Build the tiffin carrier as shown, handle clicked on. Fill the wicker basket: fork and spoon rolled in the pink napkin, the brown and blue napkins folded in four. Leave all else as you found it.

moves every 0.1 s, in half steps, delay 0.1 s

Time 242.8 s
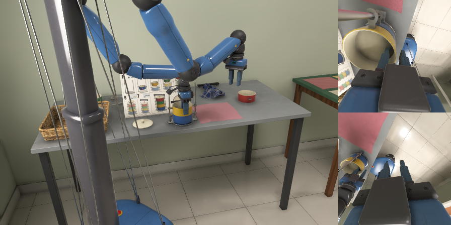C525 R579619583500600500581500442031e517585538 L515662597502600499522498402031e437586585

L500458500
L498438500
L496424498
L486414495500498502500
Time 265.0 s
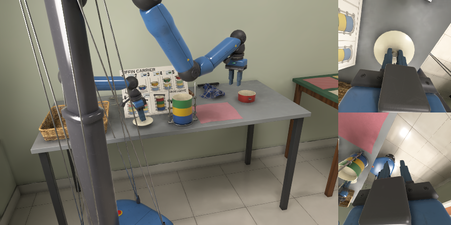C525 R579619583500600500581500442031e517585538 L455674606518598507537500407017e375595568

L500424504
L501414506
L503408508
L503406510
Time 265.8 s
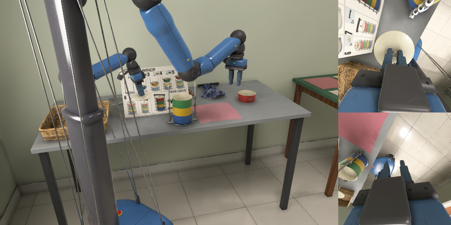C525 R579619583500600500581500442031e517585538 L456634609519598507537500407017e376595567

L503428506
L501444506
L502462504
L502480502
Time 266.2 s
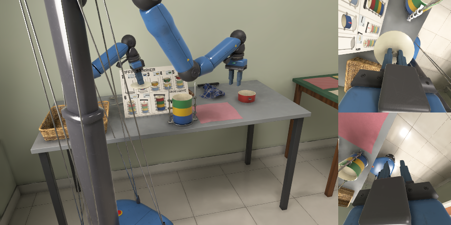C525 R579619583500600500581500442031e517585538 L456620610518598507537500407017e382596570

hold
hold
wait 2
B500497504
B500492508
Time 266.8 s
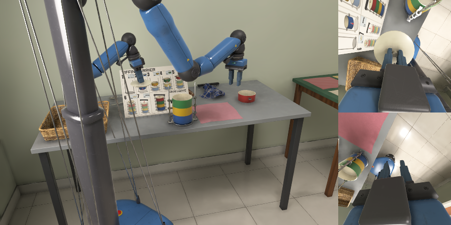C525 R579619583500600500581500442031e517585538 L457619610518598507537500407017e383596571

B501487513
B501484516
B502480520
B502476524
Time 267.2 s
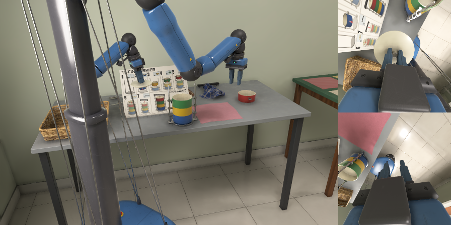C525 R581618586500600500583500445031e521585539 L457619609518598508541500409017e386596567

B502472529
B502469533
B503466536
B504462539
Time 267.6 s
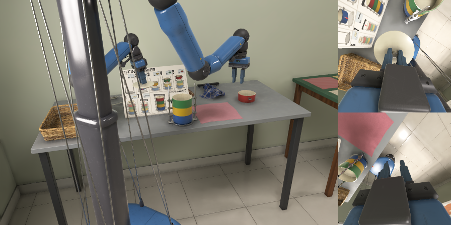C525 R586619592500600500588500452031e530585541 L461619605517598510548500412017e393596557

B504459542
B504456546
B504454549
B505451552
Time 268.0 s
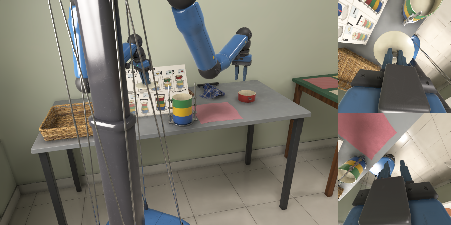C525 R591619603500600500593500464031e543585545 L466619600516598512559500419017e404596543

B505448554
B506446556
B506444558
B506442560
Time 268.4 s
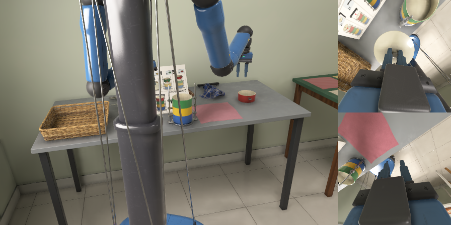C525 R596618618500600500598500480031e558585553 L473619594514598514572500430017e422596528

B506441562
B507440563
B507439564
B507438564
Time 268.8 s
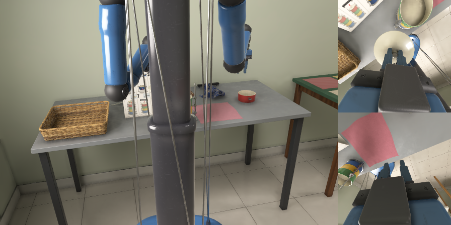C525 R600619636500600500600500498031e574585564 L483618589511598517583500445017e445596515

B507438565
B507438565
B507437566
B507437565
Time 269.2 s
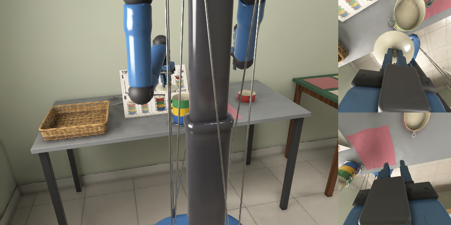C525 R599619655500600500598500518031e588585580 L494619586507598518593500462017e471596506

B507439564
B506440563
B506441562
B506442561
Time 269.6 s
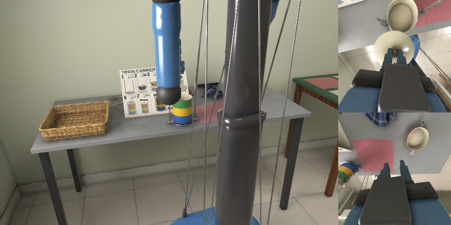C525 R595619673500600500593500537031e598585598 L505618585504598520598500481017e499596502

B506443559
B506445557
B506448555
B505450553
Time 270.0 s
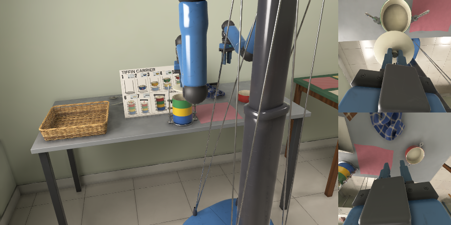C525 R588619689500600500585500553031e605585615 L516619586500598520600500499017e524596503

B504452550
B504455547
B504458544
B503461540
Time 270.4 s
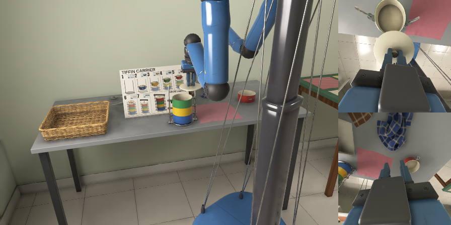C525 R579619702500600500575500566031e608585631 L524619589497598520599500515017e545596508

B503464537
B503468534
B502472530
B502475526
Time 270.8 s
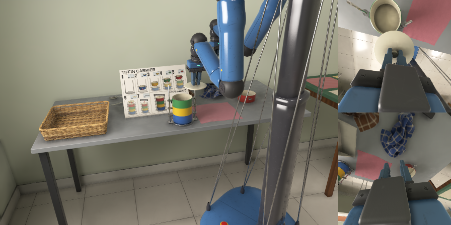C525 R572619710500600500567500574031e608585644 L530619592495598519596500526017e560596514

B502479522
B501483518
B500487514
B500490510
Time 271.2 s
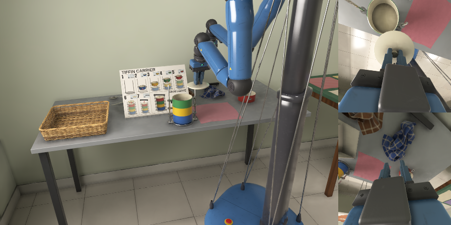C525 R567619714500600500562500578031e608585651 L533619593493598519595500532017e569596518

B500494505
hold
hold
hold
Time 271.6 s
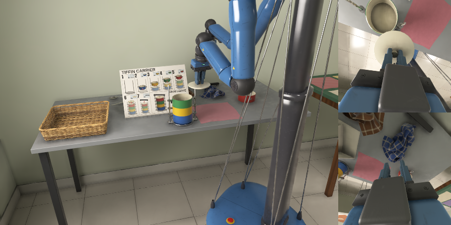C525 R566619716500600500560500580031e608585653 L535619594493598518594500535017e572596520

E495500
E479500
E451500
E419500
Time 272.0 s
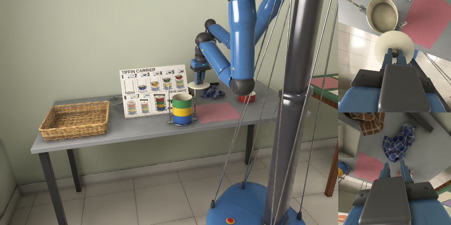C525 R565619716500600500560500580031e608585653 L534619594493598519594500535017e572596519

E389500
E366500
E351500
E346500
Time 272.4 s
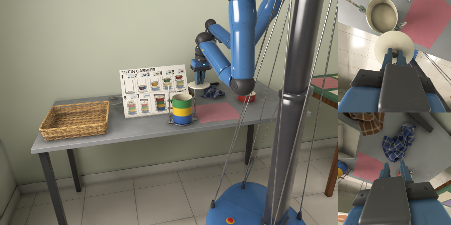C525 R566619716500600500560500580031e608585653 L534619594493598519594500535017e572596519

E352500
E369500
E394500
E426500
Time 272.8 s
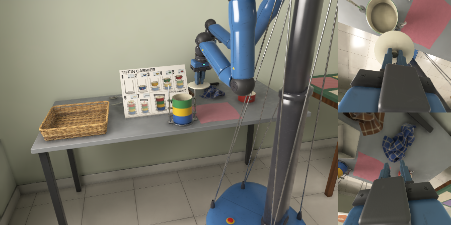C525 R565619716500600500560500580031e608585653 L534619594493598519594500535017e572596519

hold
hold
hold
hold
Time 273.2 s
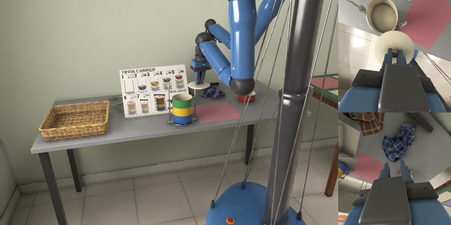C525 R565619716500600500560500580031e608585653 L534619594493598519594500535017e572596519

hold
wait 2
R510506493500506500515 L490498493500496500500
R523516484500512500500 L475498486500490500500
R536524475500518500500 L463500479500486500500
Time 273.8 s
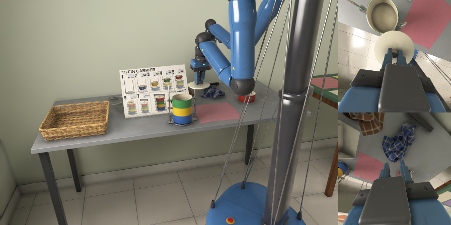C525 R566619715500600500562500579031e609585652 L533619593493598518593500536017e572596520

R546530470500524500500 L452500471500482500500
R553534468500528500500 L445498467500480500500
R556538464500528500500 L441498466499478502500
R557540463500528500500 L440498464499478502500
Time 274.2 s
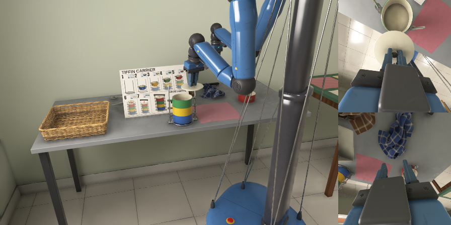C525 R576626709500600500574500567046e616590644 L523619588491598518588499547017e573596521

R557540463501530498500 L440498464499478502500
R557538463501530498500 L443500460500478500500
R556538464500530500500 L443500458500480500500
R556538464500530500500 L446498457499482502500
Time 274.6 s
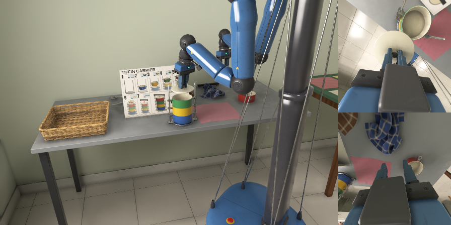C525 R588634701500600501587500549046e624595632 L511619580488598516579499561017e573597525

R554538466500530500500 L448498456498486501500
R549540467500530500500 L450500452498488499500
R545542467500528500500 L450500452500488500500
R545550467498524499500 L452500450499488502500
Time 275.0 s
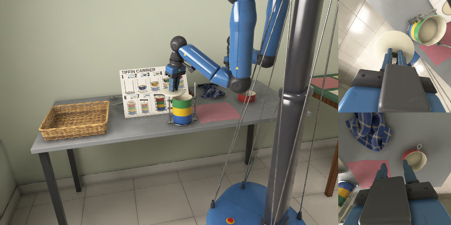C525 R599642694500600500595500530046e631597621 L500618571487598515572500569017e570597529

R545558467501522498500 L454498451499488502500
R540560472501522498500 L457498454500488500500
R530554476500518500500 L464498460498490499500
R522540483500514500500 L473498471498494501500
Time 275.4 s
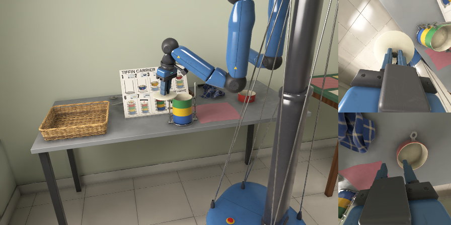C525 R609655687500600500600500510046e635597611 L489619559485598514565499576017e566597531

R514528489500510500500 L482500482499496502500
R508514494 L490498491
L497498497500498500500
hold
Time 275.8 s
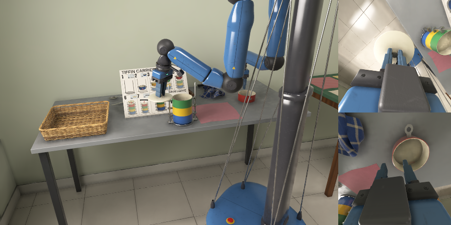C525 R613662684500600500600500502046e636597608 L484618555484598513562500578017e563597532

hold
R498506501
R498514501
R496524501500502500500
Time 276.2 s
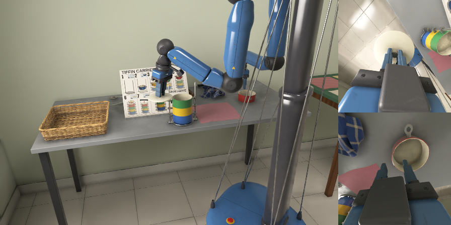C525 R613662684500600500600500502046e636597608 L484618555484598512562500579017e563597532

R494532500
R496536501
R498536501
R500536500
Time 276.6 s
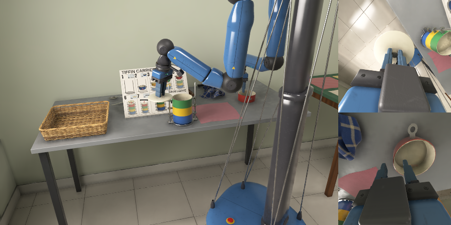C525 R612668684500600500600500501046e636597609 L484618555484598512562500579017e563597532

R500534500
R500524500
R500514500
R500506500
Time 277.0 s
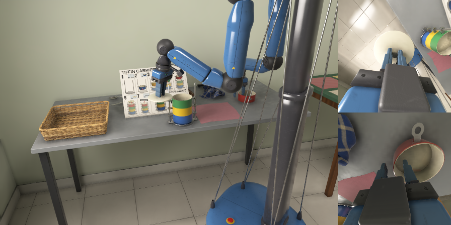C525 R611675684500600500600500501046e635597611 L484618555484598512562500579017e563597532

hold
hold
R500500500500500500460
R500500500500500500460
R500500500500500500460
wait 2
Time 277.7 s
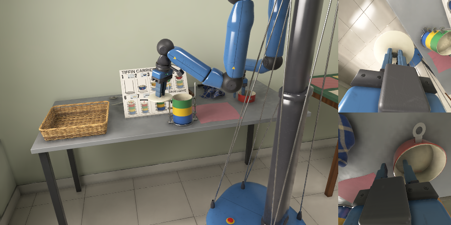C525 R611677684500600500600500501046e635597611 L484618555484598512562500579017e563597532

R500498500500500500465
hold
hold
hold
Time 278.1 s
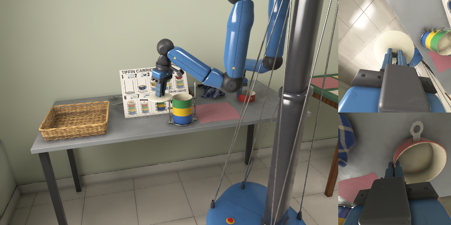C525 R611677684500600500600500501007e635597611 L484618555484598512562500579017e563597532

hold
hold
hold
R501482498
R499464498
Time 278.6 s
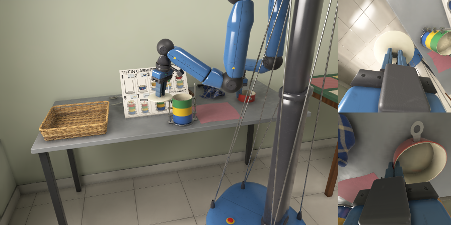C525 R611676684500600500600500501007e635597611 L484618555484598512562500579017e563597532

R498446499
R495430496501500498500
R486422490
R477426485500496500500
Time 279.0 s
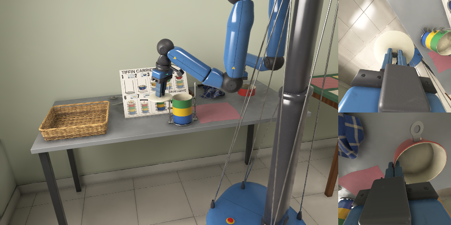C525 R610663683500600500600500501007e636597609 L484618555484598512562500579017e563597532

R474442482500484500500
R471460477500472500500
R466472473500466500500
R463476470500464500500
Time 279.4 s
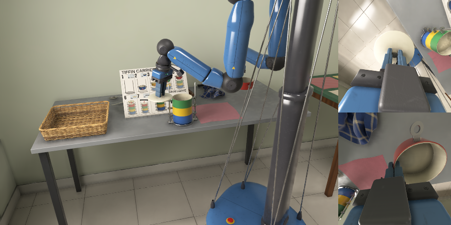C525 R604652679500600501599500516007e638597606 L484618555484598512562500579017e563597532

R459476469498464499500
R456478466498466499500
R456480466500466500500
R456480466500464500500
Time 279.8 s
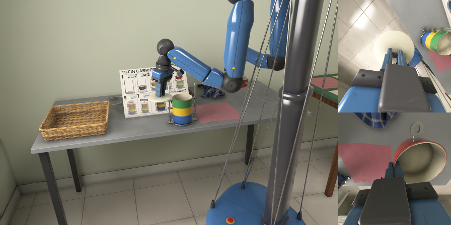C525 R595647672500600501591499542007e639597606 L484618555484598512562500579017e563597532

R456478466500464500500
R456478466500466500500
R456478466500466500500
R456478466498466499500
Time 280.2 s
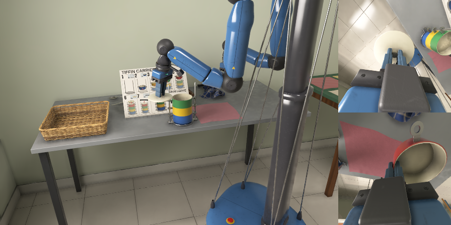C525 R586643665500600501579499562007e640597608 L484618555484598512562500579017e563597532

R456478466498466499500
R456480466500466500500
R456480466500464500500
R456480466500464500500
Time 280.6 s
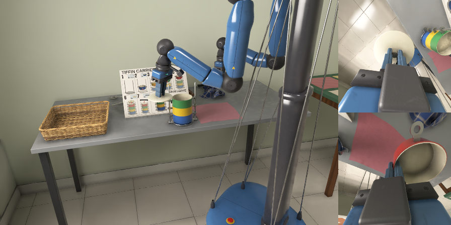C525 R575638657501600501557499582006e639597611 L484618555484598512562500579017e563597532

R454482464500466500500
R451484461500466500500
R447484455500464500500
R443484454500464500500
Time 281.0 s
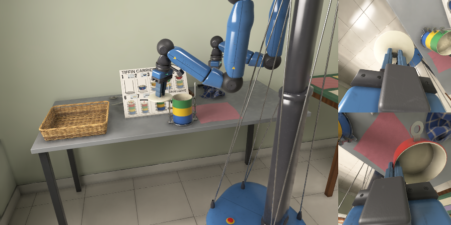C525 R565635649501600501533499594006e634597614 L484618555484598512562500579017e563597532

R443486452498466499500
R441488451498466499500
R441488453499466502500
R440488455499466502500
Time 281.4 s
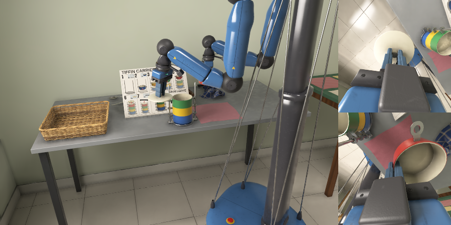C525 R553632639501600500510499600006e626597617 L484618555484598512562500579017e563597532

R439486459500468500500
R436484462500470500500
R430482469500482500500
R422480475
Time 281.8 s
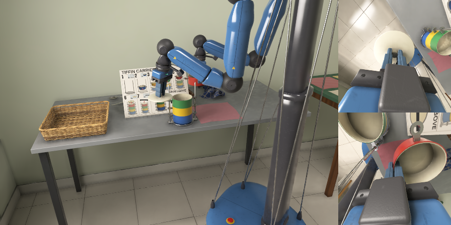C525 R540630630501600500485500599006e614595618 L484618555484598512562500579017e563597532

R418480480
R419478484
R426478489
R436482490
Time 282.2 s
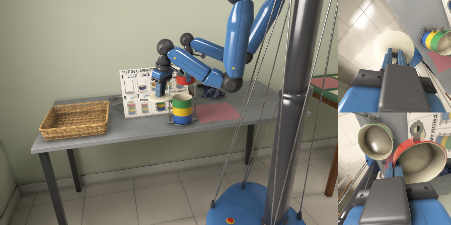C525 R520625625501600500483500599006e598590618 L484619555484598512562500579017e563597532

R453486490
R468490495
R484494497
hold
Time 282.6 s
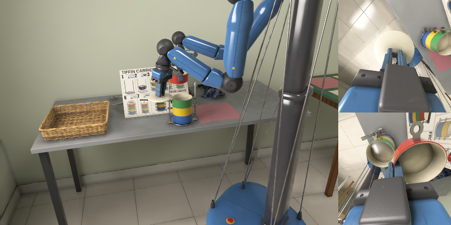C525 R510623624501600500483500599006e587584618 L484619555484598512562500579017e563597532

hold
hold
hold
R502498492
R503500482
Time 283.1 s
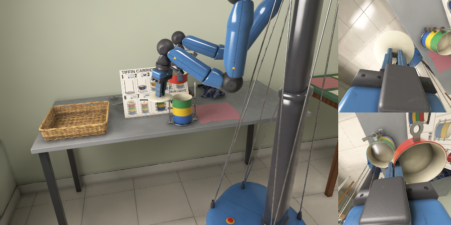C525 R510623624501600500483500599006e587584618 L484618555484598512562500579017e563597532

R505502470
R507502462502502501500
R508502459
R509502457
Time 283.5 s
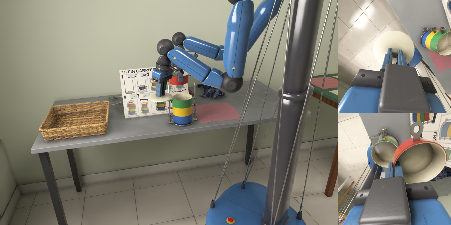C525 R511623619501600500483500599006e588585616 L484619555484598512562500579017e563597532

R509502455
R509502455
R509502455
R509502457499502502500
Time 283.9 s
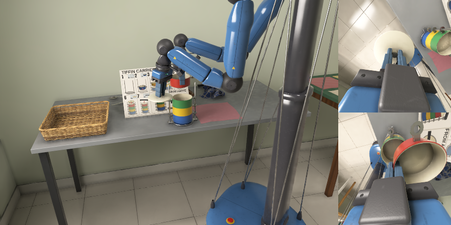C525 R513624608500600501484499599006e590586612 L484618555484598512562500579017e563597532

R507502460
R506502464
R505500474
R505500483
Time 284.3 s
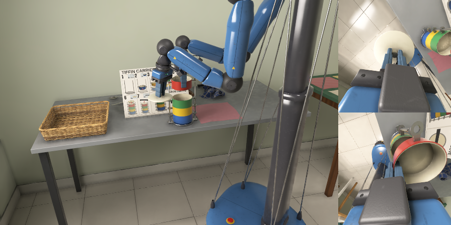C525 R514625600500600501485499599006e591586609 L484618555484598512562500579017e563597532

R502500492
hold
R500498500
R500498500502502501500
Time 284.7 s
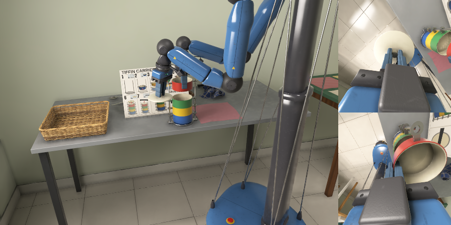C525 R515625597500600501485499599006e592587608 L484618555484598512562500579017e563597532

hold
hold
R501500498501498498500
R501502498
